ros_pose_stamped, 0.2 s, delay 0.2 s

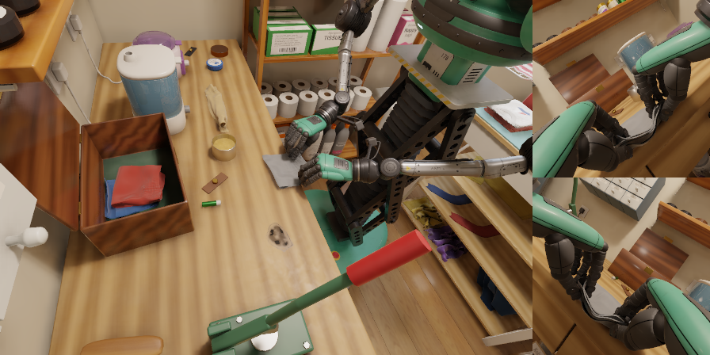R 359 0 25, 49 27 -83, 77 31 56, 1, tips 15 36 125, 21 52 126, 4 52 126, -13 47 122, -28 49 109. L 355 80 24, 49 -27 -83, -77 30 -56, 0, tips 16 -37 125, 23 -52 126, 4 -53 126, -13 -47 121, -28 -49 110. Base. Camera 652 510 614, -24 -58 -78, -96 27 10
right_pose: {position: {x: 0.3591, y: 0.0000, z: 0.0250}, orientation: {x: 0.528, y: 0.796, z: 0.262, w: 0.136}}
right_gripper: {position: 0.0013}
right_thumb: {thumb_x: 0.0153, thumb_y: 0.0357, thumb_z: 0.1254}
right_index: {index_x: 0.0213, index_y: 0.0519, index_z: 0.1261}
right_middle: {middle_x: 0.0043, middle_y: 0.0522, middle_z: 0.1260}
right_ring: {ring_x: -0.0129, ring_y: 0.0472, ring_z: 0.1215}
right_little: {little_x: -0.0276, little_y: 0.0489, little_z: 0.1092}
left_pose: {position: {x: 0.3547, y: 0.0800, z: 0.0244}, orientation: {x: -0.529, y: 0.795, z: -0.263, w: 0.135}}
left_gripper: {position: 0.0005}
left_thumb: {thumb_x: 0.0157, thumb_y: -0.0371, thumb_z: 0.1254}
left_index: {index_x: 0.0228, index_y: -0.0525, index_z: 0.1263}
left_middle: {middle_x: 0.0038, middle_y: -0.0526, middle_z: 0.1257}
left_ring: {ring_x: -0.0126, ring_y: -0.0466, ring_z: 0.1212}
left_little: {little_x: -0.0278, little_y: -0.0490, little_z: 0.1096}
base: {forward: 0.0000, left: 0.0000, turn_left: 0.000}

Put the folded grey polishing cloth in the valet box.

right_pose: {position: {x: 0.3632, y: -0.0033, z: 0.0416}, orientation: {x: 0.536, y: 0.797, z: 0.251, w: 0.119}}
right_gripper: {position: 0.0000}
right_thumb: {thumb_x: 0.0183, thumb_y: 0.0685, thumb_z: 0.1107}
right_index: {index_x: 0.0194, index_y: 0.0331, index_z: 0.1175}
right_middle: {middle_x: 0.0047, middle_y: 0.0432, middle_z: 0.1215}
right_ring: {ring_x: -0.0129, ring_y: 0.0471, ring_z: 0.1215}
right_little: {little_x: -0.0276, little_y: 0.0496, little_z: 0.1092}
left_pose: {position: {x: 0.3599, y: 0.0821, z: 0.0424}, orientation: {x: -0.534, y: 0.797, z: -0.254, w: 0.120}}
left_gripper: {position: 0.0000}
left_thumb: {thumb_x: 0.0191, thumb_y: -0.0703, thumb_z: 0.1098}
left_index: {index_x: 0.0190, index_y: -0.0336, index_z: 0.1180}
left_middle: {middle_x: 0.0046, middle_y: -0.0435, middle_z: 0.1212}
left_ring: {ring_x: -0.0125, ring_y: -0.0465, ring_z: 0.1211}
left_little: {little_x: -0.0277, little_y: -0.0494, little_z: 0.1096}
base: {forward: 0.0001, left: 0.0000, turn_left: 0.000}
